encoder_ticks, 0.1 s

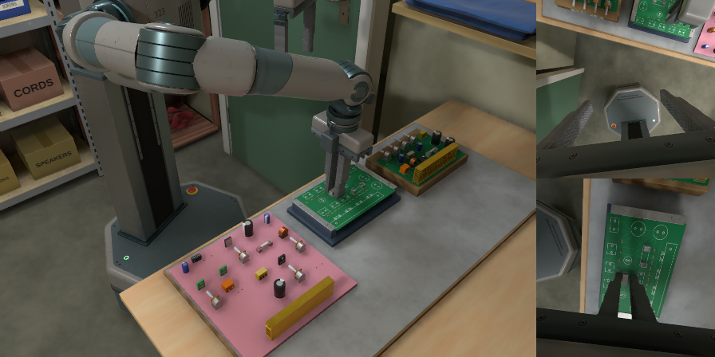R joints 108 27 -120 91 -73 70 -12, 651 -171 63, -3 -2 -100, 93 -38 -2, 16. L joints 110 17 -82 109 -68 96 -85, 472 -2 265, 0 0 -100, 0 -100 0, 128. Torso joints 597. Base. Camera 909 -940 753, -37 67 -64, 88 47 -2
3276,2360,679,3082,1219,2848,1913,16,3294,2240,1114,3289,1275,3144,1078,128,597,0,0,2048

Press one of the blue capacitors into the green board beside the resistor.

3291,2362,679,3094,1215,2854,1924,16,3294,2240,1114,3290,1275,3144,1079,128,597,0,0,2048
